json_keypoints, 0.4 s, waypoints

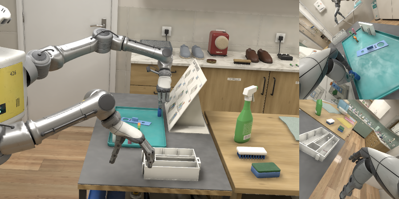R 711 -62 134, 2 1 -100, 93 37 2, 104, tips 9 -10 133, 25 112 135, 7 113 135, -11 113 131. L 524 649 66, 3 -4 -100, -42 90 -5, 2, tips 16 -36 134, 17 -62 136, 7 -47 80, -11 -43 71. Base. Camera 1211 -1119 760, -37 87 -33, 91 41 6
{"right": {"points": [709.5, -63.4, 254.0, 654.0, -85.5, 133.0, 768.7, -39.4, 135.1], "thumb": [8.8, -10.0, 133.1], "index": [24.9, 112.3, 134.9], "middle": [6.5, 112.7, 135.3], "ring": [-11.4, 113.1, 131.3]}, "left": {"points": [520.9, 654.2, 186.1, 519.3, 658.7, 65.7, 528.6, 638.9, 66.8], "thumb": [16.2, -36.1, 134.2], "index": [17.2, -61.6, 135.7], "middle": [6.8, -46.8, 79.9], "ring": [-11.0, -43.3, 71.2]}, "base": [0.0, 0.0, 0.000]}

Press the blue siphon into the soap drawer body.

{"right": {"points": [709.6, -63.2, 254.0, 654.0, -85.4, 133.0, 768.8, -39.3, 135.1], "thumb": [8.8, -9.9, 133.1], "index": [24.9, 112.2, 134.9], "ring": [-11.4, 113.0, 131.4]}, "left": {"points": [519.6, 652.8, 186.8, 518.3, 656.6, 66.4, 526.9, 638.3, 67.5], "thumb": [21.4, -77.0, 112.7], "index": [25.4, -22.9, 111.9], "middle": [6.9, -46.9, 74.4], "ring": [-11.0, -43.3, 65.9]}}
